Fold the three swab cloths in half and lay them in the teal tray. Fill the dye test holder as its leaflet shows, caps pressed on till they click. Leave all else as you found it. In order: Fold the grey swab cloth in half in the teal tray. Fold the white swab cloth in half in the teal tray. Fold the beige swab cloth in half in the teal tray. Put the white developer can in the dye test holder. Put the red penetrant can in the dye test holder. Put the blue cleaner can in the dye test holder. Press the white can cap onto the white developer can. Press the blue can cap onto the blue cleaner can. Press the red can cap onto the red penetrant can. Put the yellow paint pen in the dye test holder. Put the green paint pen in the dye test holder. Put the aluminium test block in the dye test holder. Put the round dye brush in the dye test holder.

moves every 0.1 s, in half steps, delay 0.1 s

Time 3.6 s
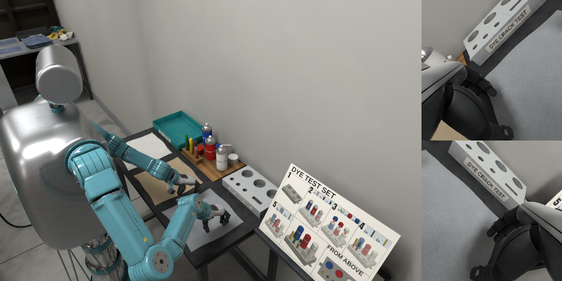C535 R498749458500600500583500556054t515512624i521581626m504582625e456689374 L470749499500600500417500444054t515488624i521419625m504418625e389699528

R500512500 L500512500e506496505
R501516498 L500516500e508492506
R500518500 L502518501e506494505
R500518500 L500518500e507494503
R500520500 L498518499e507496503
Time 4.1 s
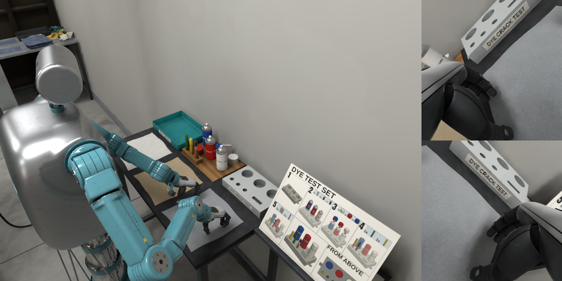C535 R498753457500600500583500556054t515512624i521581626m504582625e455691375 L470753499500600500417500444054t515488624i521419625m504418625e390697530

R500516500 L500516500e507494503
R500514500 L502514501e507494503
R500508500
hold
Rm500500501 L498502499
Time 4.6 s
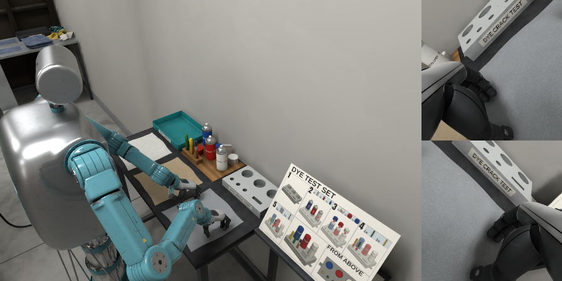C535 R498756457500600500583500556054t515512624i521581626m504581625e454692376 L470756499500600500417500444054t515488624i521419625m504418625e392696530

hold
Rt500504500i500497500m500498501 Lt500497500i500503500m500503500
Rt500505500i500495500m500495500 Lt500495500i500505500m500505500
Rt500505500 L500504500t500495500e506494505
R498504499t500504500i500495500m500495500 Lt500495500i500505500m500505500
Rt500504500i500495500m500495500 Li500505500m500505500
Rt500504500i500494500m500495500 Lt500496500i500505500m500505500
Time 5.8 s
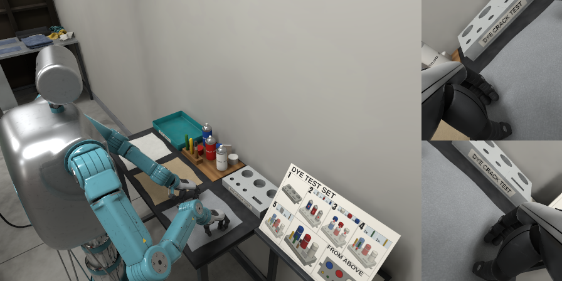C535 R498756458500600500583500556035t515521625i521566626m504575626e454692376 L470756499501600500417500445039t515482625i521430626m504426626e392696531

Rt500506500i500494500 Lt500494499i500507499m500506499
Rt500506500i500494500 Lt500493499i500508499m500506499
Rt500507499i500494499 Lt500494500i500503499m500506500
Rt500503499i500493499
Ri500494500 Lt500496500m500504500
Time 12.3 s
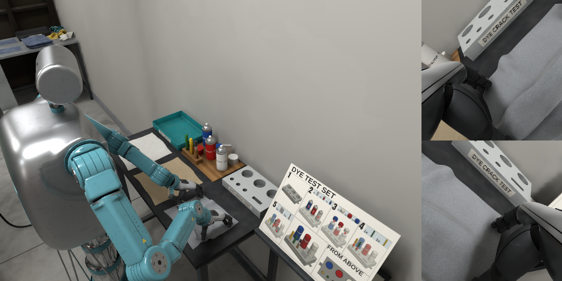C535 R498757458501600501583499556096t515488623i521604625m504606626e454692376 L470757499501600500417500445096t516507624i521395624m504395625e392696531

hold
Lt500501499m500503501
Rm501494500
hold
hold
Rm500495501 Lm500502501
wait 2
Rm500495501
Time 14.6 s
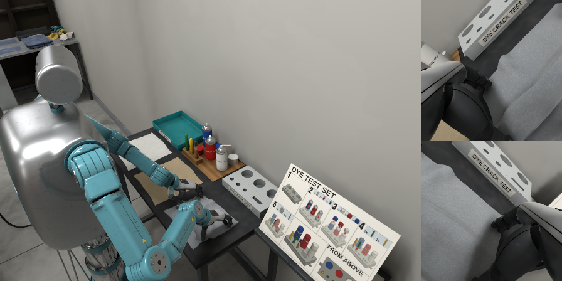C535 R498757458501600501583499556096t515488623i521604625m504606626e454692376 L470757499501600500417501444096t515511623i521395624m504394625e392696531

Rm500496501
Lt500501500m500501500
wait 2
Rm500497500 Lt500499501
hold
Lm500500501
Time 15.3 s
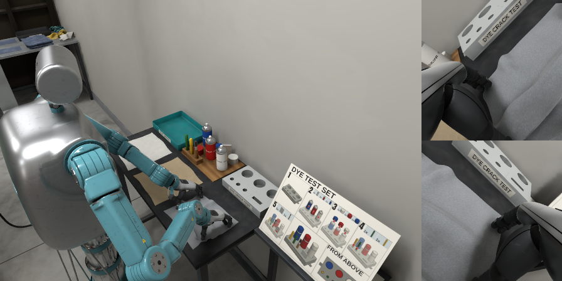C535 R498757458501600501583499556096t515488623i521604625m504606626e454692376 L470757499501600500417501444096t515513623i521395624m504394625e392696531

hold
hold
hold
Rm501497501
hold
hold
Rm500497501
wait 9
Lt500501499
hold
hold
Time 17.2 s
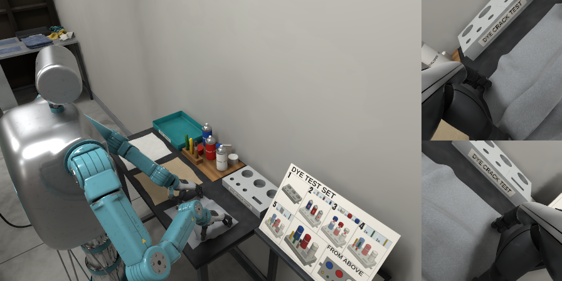C535 R498757457501600501583499556096t515488623i521604625m504606625e454692376 L470757499501600500417501444096t515513622i521395624m504394625e392696531

Lt500499500
Lt500499501
L501504503
hold
hold
hold
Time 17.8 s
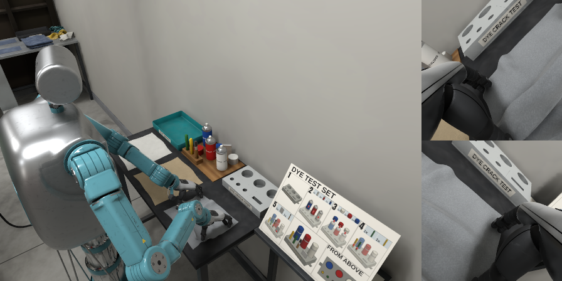C535 R498757457501600501583499556096t515488623i521604625m504606625e454692376 L470757499501600500417501445096t515513623i521395624m504394625e392696531

hold
hold
hold
Rm499496500 Lm500500499
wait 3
Rm500497501 Lt500498500m500500501
Li500499500
hold
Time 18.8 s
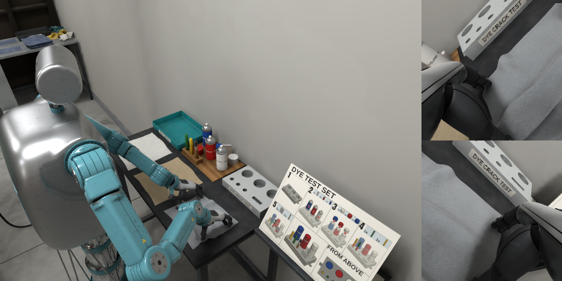C535 R498757458501600501583499556096t515488623i521604625m504607625e454692376 L470757499501600500417500445096t515512623i521394624m504393625e392696531

hold
hold
Li500501500
Lm500500501
hold
Rm500496501
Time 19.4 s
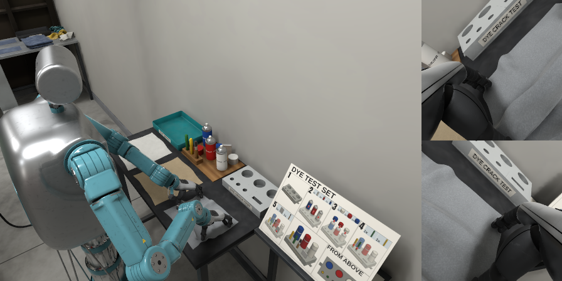C535 R498757458501600501583499556096t515488623i521604625m504606625e454692376 L470757499501600500417501445096t515512623i521394624m504394626e392696531

Rm500496501 Lt500501500
Rm500496502
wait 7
Rm500497500
hold
hold
hold
Lm500500499
hold
hold
hold
Lm500500501
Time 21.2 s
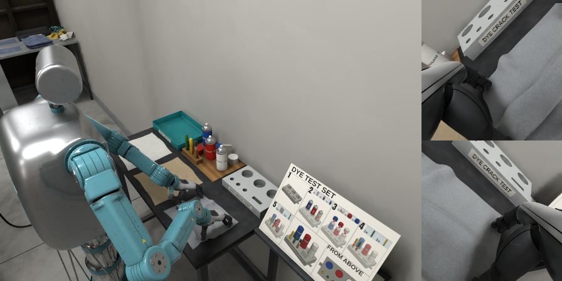C535 R498757458501600501583499556096t515488623i521604625m504606625e454692376 L470757499501600500417501445096t515512623i521394624m504394625e392696531

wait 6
Lm499499501
hold
hold
hold
hold
R502502501494502508500 L503502503496500509500m500499500
R504498502489502515500m500497501 L505498504491500516500e519482506
R505496502487500518500 L506496507487498518500
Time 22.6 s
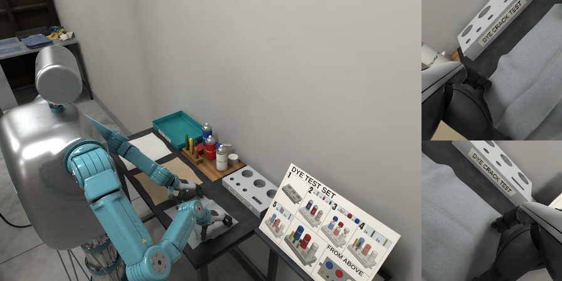C535 R498756458498600499583503555096t515488623i521604625m504606625e456692378 L470756499498600499417498445096t515512623i521394624m504393626e394694531

R504498502488500517500 L506496507488500517500e522478510
R505500502492500512500 L509500509492500512500m500499500e519480511
R507504503m500498501 L512502512e516484507
R509506504 L513504515e513486506
R508506506m500501501 L514506517m500494499e511484505
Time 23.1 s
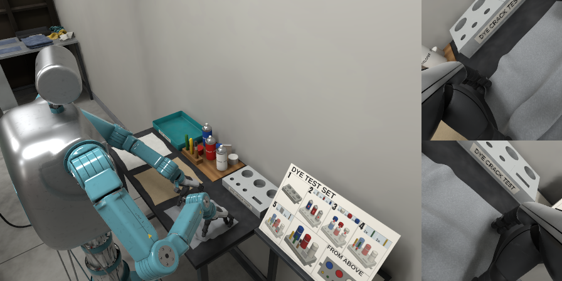C535 R499755459490599493582513555096t515488623i521604625m504602626e459691381 L471755500489599493418487445096t515512623i521394624m504398626e398690533

R510506507m500503500 L514506517m500493499e509488504
R512506508m500506500 L517504516m500492499
R512506508m500509499 L517504516m500491499
R512506508m500512499 L517504516
R512506508m500514498 L515504516m500492499
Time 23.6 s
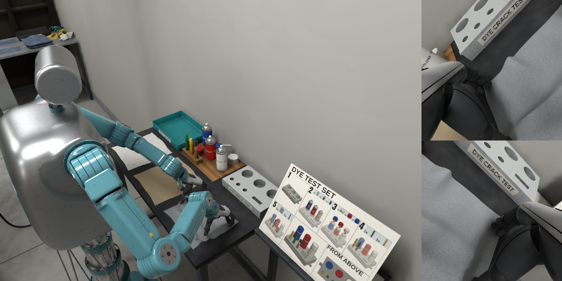C535 R501754460489599493582513555096t515488623i521604625m504597626e460692383 L475755503489599493418487445096t515512623i521394624m505396625e400687533

R514506508m500515498 L515504516m499492499
R513506510m500516498 L517504516
R511506509m500514498 L517504516
R512506508m500514498 L514504517
R514506508 L515504516
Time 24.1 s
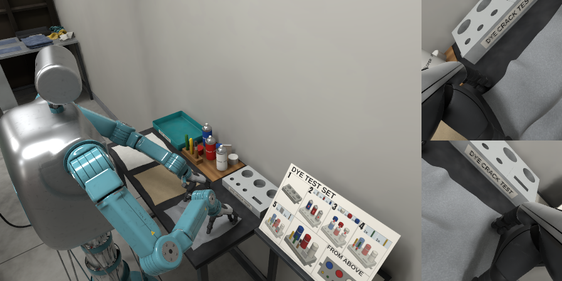C535 R504754462489599493583513555096t515488623i521604625m504605626e461692385 L478755507489599493418487445096t515512623i521394624m504392625e402686533

R514506508 L517504516m499497499
R512506508 L515504516
R508500506 L510498511m500497500
R505492502 L506488507
R502476501503500497500m501504498 L503474503502500496500m500501500
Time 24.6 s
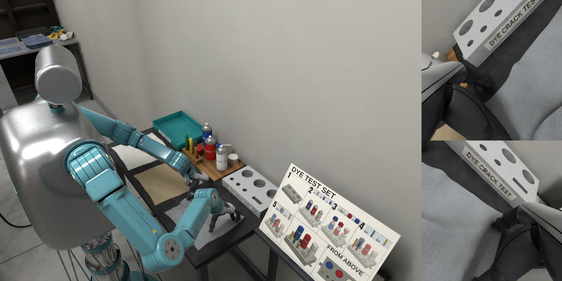C535 R506754464489599492582513555096t515488623i521604625m504614625e463692387 L481754509488599493418486445096t515512623i521394624m504389625e403685533

R498464499506500492500m500495500 L498466499507500490500m500504500
R496460498508500488500m500491501 L497460497508500488500
R498462499507500490500 L498462499507500490500
R500476500505500494500m500495501 L500476500505500494500
hold
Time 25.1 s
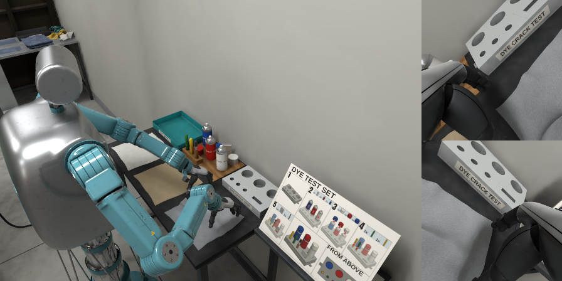C535 R506745464497600498583504555096t515488623i521604625m504608625e462690382 L481745510497600498417496444096t515512623i521394624m504393625e401684537

hold
hold
hold
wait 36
R495500496t500508502i500498501m500497501 L494500495t500492502i500506502m500504501e500496504
R491502491t500514502i500493501m500491501 L487500490t500486502i500513502m500509501
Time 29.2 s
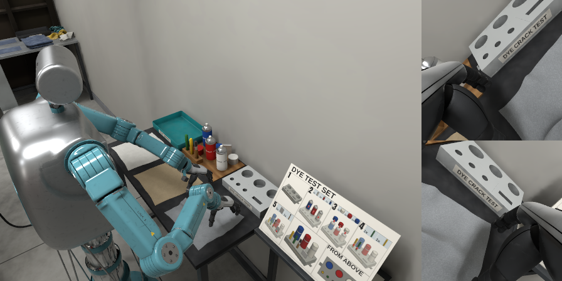C535 R506745464497600498583503555096t515488623i521604625m504606625e461690382 L481745509497600498417497444096t515512623i521394624m504393625e401684537

R485502489501498498500t500517501i500489500m500488500 L483502488501498498500t500483501i500516501m500513500
R483500488t500513500i500489499m500489499 L481502485t500487500m500512500
R482502485501498498500t500511500i500491500m500489500 L479502484501498498500t500490500i500509500m500512500
R482502485501498498500t500507500i500489500m500488500 L478504481501498498500t500489500i500511500m500512500
R481504485501498498500t500508500i500488500m500488500 L474504480t500493500i500510500m500512500
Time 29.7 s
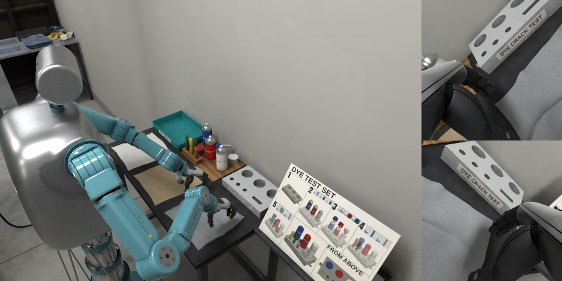C535 R502745460498600499582502557066t515508624i521589625m504590625e459689377 L476745506499600499418498443065t515492625i521413626m504410625e399687538

R479502484501498498500t500506500m500490500 L474502480503498499500t500495500i500504500m500506500
R477502483501498498500m500495500 L472502479t500497500i500503500m500505500
R475502482503498497500i500498500m500499500 L471502476501498498500t500498500i500503500m500501500
R476504480t501511499i500492499m500497499 L471502476502498496500t500489499i500510499m500504500
R476504480501498498500t500501500i500499500m500499500 L469504475t500499500i500502500m500501500e493508497
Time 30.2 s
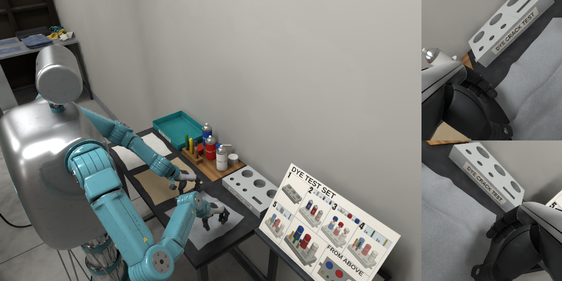C535 R496746456501600501581499558048t515516624i521578625m504579625e455686371 L469746500501600500419501442048t515485625i521423626m504420625e396690537

R473504481501498498500t501508499i500495500m500495500e491484476 L471504476503498499500i500498500m500502500e495508496
R474504480502498496500t500495500i500504500m500500501 L471502476503498499500e494510493
R474502480502496496500i500503500 L469502475501498498500e491512491
R476502480m500502500 L468504474501498498500
R475504482503498499500 L469504475503498499500e483520484
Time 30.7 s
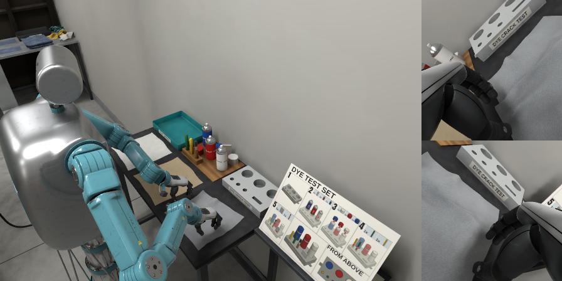C535 R489747451503600502580496560045t515517624i521577625m504577626e452682364 L461747493503600502420503441046t515483624i521423625m504422625e394693535

R475506482 L471502476503498499500e477526479
R477508483501498498500 L473504477501498498500
R481512485 L472508479501498498500
R485518489 L477512483501498498500e481520483
R489520491 L482518485e476524480
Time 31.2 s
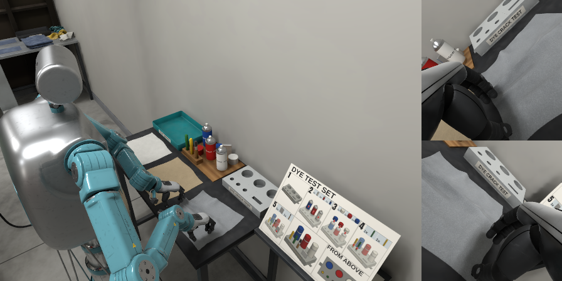C535 R483749446504600503579494561047t515516624i521578625m504578625e448681361 L453748487504600503421505439046t515483624i521423625m504422625e388699530

R492522494 L487524490e480518482
R495524496 L490526493e488510488
R496522498 L494526495
R498520499 L496524498
R498518499 L498522499
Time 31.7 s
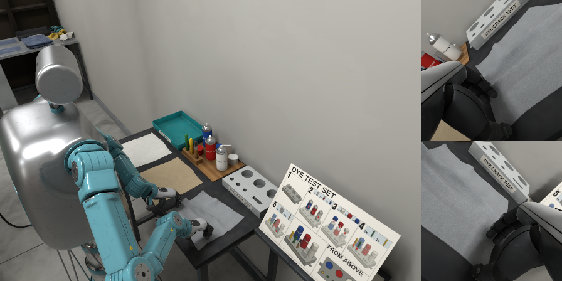C535 R482755445504600503579495561047t515516624i521578625m504578625e445683361 L451754485504600503421506439046t515484624i521423625m504422625e385702527

R500516500 L500520500e489508491
R500510500 L500512500
R499510497500500500500
R501510498 L499510502503500499500t501501500
Rt501500501
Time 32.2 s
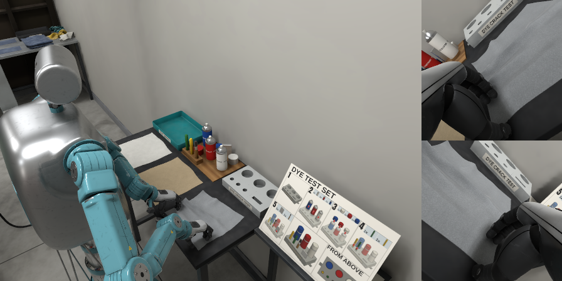C535 R481756445504600503579495561047t515516624i521578625m504578625e445684362 L451756485504600503421505439046t514483624i521423625m504422625e384703526

Lt501501500
hold
R501510498499500502500 L501510503498500504500t502502501
R501510498496500505500 L501510503498500505500
L499508502498500504500
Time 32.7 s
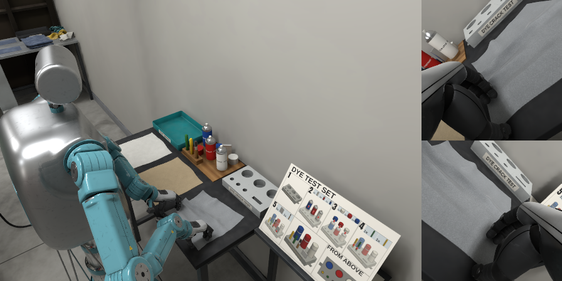C535 R481756445502600502579497561046t515516624i521578625m504578625e447683362 L451756485503600502421503439046t514484624i521423625m504422625e384702526

hold
hold
Rt500503500i500498500m500497500 Lt501499500i500503500m500503500
Rt500508500i500492500m500492500 Lt500492500i500509500m500508500
Rt500512500i500489500m500488500 Lt500498500i500503500m500503500
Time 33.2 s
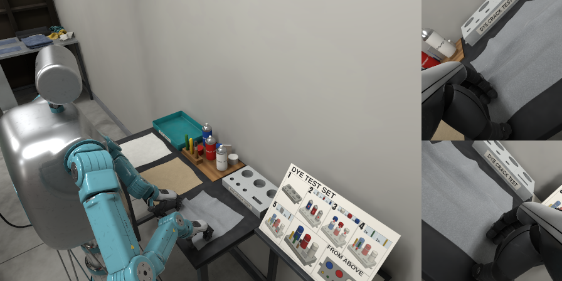C535 R481756445501600501579498561043t515517624i521575625m504576625e447683362 L450756485502600501421502439042t515483624i521426626m504425625e384702527

Rt500505500i500499500m500499500 Lt501490499i500505499m500502499
Rt501517497i500494499m500497499 Lt502478495i500511497m500506498
Rt503529492i500486496m500493497 Lt503467490i499519495m500510497
Rt504536488i499480494m500489496 Lt504467489i499517495m500510497
Rt503530489i499484495m500490497 Lt502480492i500513496m500509498
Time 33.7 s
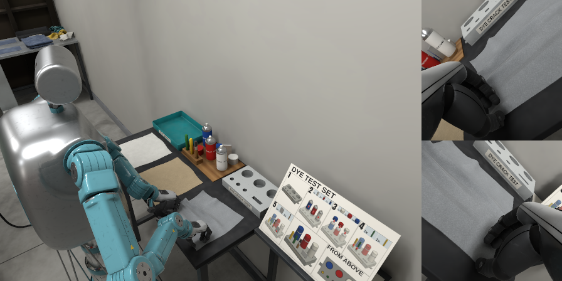C535 R482757445501600501579498561004t517542619i521557622m504565623e447684362 L451757485502600501421502439002t517456618i520442622m504434623e384703526

Rt501514495m500492499 Lt501490496m500507499
R498500499t501508498i500494499m500497501 Lt501493498i500508498m500504500
Rt500504499i500495499 Lt500497500i499506499m500502501
Rt500500501i500496500m500500501 Lt499501502i499504500m500500502
Rt499497502i500498500 Lt499504503i500502501m500499502
Rt499495503i500500501m500501502 Lt499505503i500501501
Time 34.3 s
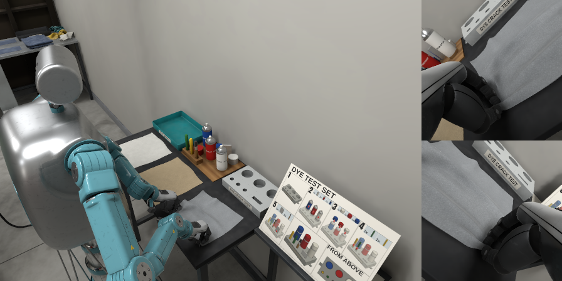C535 R482757445502600501579497561000t516543620i520558623m504559623e446684362 L450757485502600501421503439000t516456620i521442623m504441623e384703526

Rt499495502 Lt500505502
Rt500495502i501502502 Lt500504502i500499501
Lt499511502i500491501m500495501
Rt500489503i501508502m500507502 Lt499511502i501489502m500494502
Rt499486502i501511502m500510502 Lt499512501i501488501m500495501
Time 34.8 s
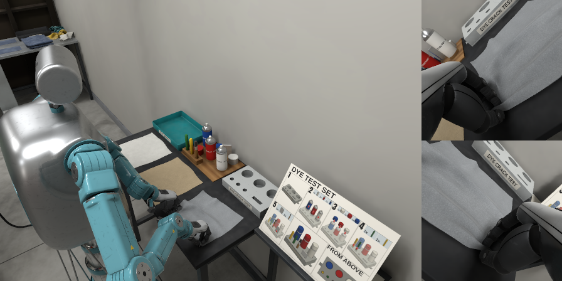C535 R482757445502600502579497561004t516538623i521557624m504558624e446684362 L450757485503600501421503439009t516463623i521440624m504438624e384703526

Rt499485502i500513502m500510502 Lt500511501i501490501m500496501
Rt499485501i500510501m499509501 Lt500510501i500492501m500496501
Rt500488501i500508500 Lt500509502m500496501
Rt500490501i500506500 Lt500508502
Lm500497501
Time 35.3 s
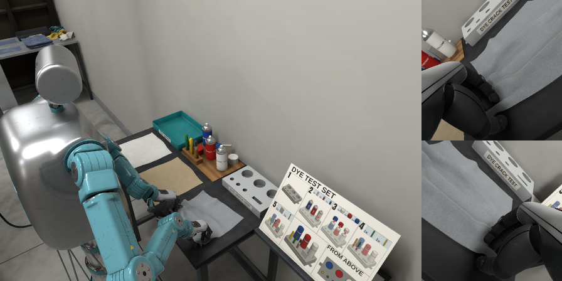C535 R482756445502600502579497561027t515527624i521570625m504569625e446684362 L450756485503600501421503439024t515472624i521432625m504434625e384702526

Ri500498500m500501500 Lt500507502i500498501m500498501
Ri500495500m500501501 Li500500501
Ri500495500m500500501 Li500501501
Rt500494502i500496500m501499501 Li500502500
Ri500497500
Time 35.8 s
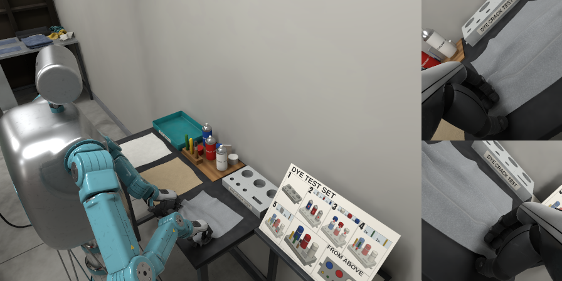C535 R482756445502600502579497561027t515526624i521567626m504568625e447684362 L451756485503600501421503439026t515473625i521431626m504433626e384702526

Rt500495502m501499500 Li500502499m500500501
Rm500499500 Lt500505501i500504499m500501500
Rt500504500i500494500m500494500 Lt500496500i500507499m500506499
Rt500506500 L498508499t500495500m500506499
Rt500506500i500494500m500494500 Lt500495500i500505500m500506500
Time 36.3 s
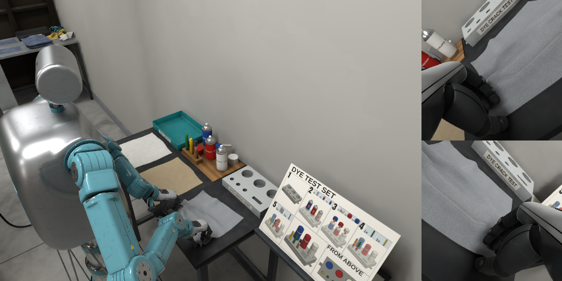C535 R482756445502600501579498561020t515528625i521561626m504565626e447684362 L450756485502600501421502439018t515471625i521438625m504437625e384702526

Rt500507499i500494500m500498499 Lt500494500i500504500m500505500
Rt500508499i500494500 Lt500494499i500504500m500505500
Rt500508499i500494499 Lt500493499i500505500m500506499
Ri500493499 Lt500492499i500505500m500506500
R504508500t501508499i500494499 Li500505500m500505500
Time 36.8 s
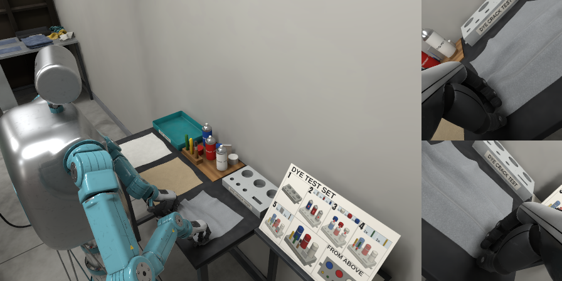C535 R481756445501600501579498561012t514531625i521553625m504563625e447683362 L450756484502600501421502439010t514468625i521443626m504445625e384702526

Rt501509499 L502508505502498501500t501491499i500506500m500505500
Rt501510499i500495499 Lt501490499i500506500m500506500
Rt501511499 Lt501490499i500507499m500506500
Rt501512498 Lt501492498i500504499m500502499
Rt501514498 Lt502480493i498513495m501506497
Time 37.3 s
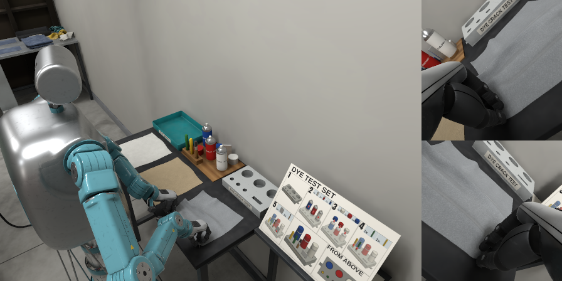C535 R481756445501600501579498561009t514532627i522549625m504563625e447683362 L450756485502600501421502439000t515465626i522448626m504451626e384702526

Rt501516496i499494498m500498499 Lt503468487i497520491m501509495
Rt503528490i498487494m500494498 Lt504464482i497521489m501511494
Rt505539483i497480490m500490496
Rt505539481i496480489m500490496 Lm501509495
Lt506469485
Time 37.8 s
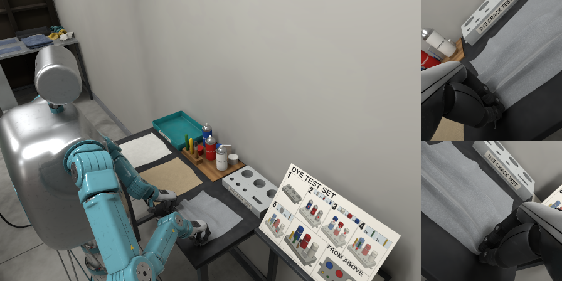C535 R481756445501600501579498561000t513539625i522547625m504555622e447683362 L450757485502600501421502439000t513456623i521454624m503456623e384703526

Ri496479489m500497499
hold
Lt506469484
Rt506536482
hold
Rm500497499
R504504500 L504500506
R504498500 L504494506
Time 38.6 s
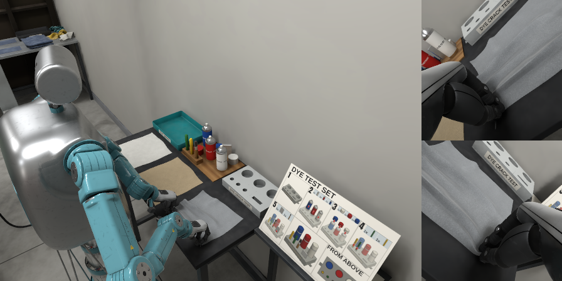C535 R481756445502600502579498561000t513539625i522546624m504553622e447683362 L450757485502600501421502439000t513455624i522453624m503456623e384703526

R506492501 L505488504
R504484502 L504484502
R504480502 L504480502
R504480502t509532484 L503480503
R505480504 L505480504
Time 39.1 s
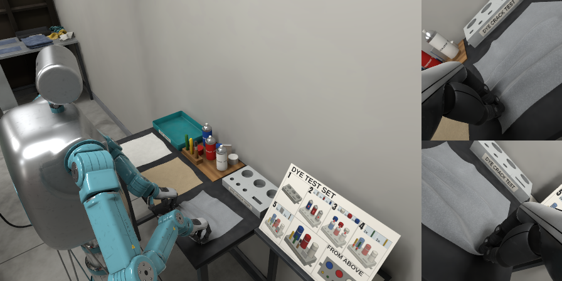C535 R482753445502600501579498561000t510544623i521545624m504557623e448682361 L451753486502600502421502438000t513454623i522453625m503456624e385702527

R505480504 L506482505t502502501i499497501m501494502
R505482504 L507482503
R505482504 L505480502
R505482504 L505482504t501496498i499504498m500498500
R505484502 L505486504t501494498i499505498m500499500
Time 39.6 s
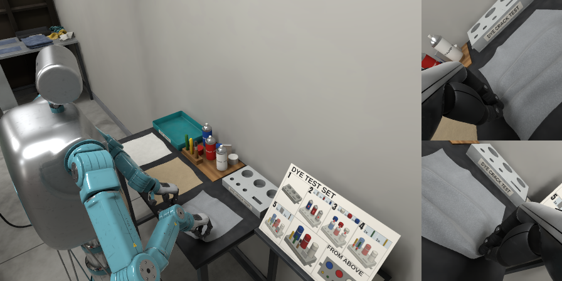C535 R483748447502600501579498561000t509545623i521544624m504558624e450680361 L453747487502600501421502439000t515457624i521448626m504452625e386701528

R504486502 L505488502t501496498i500504498m500499500
R504490502 L504488502t501498499i500503499
R502494501 Li500503499
hold
Lt500497499i500503499
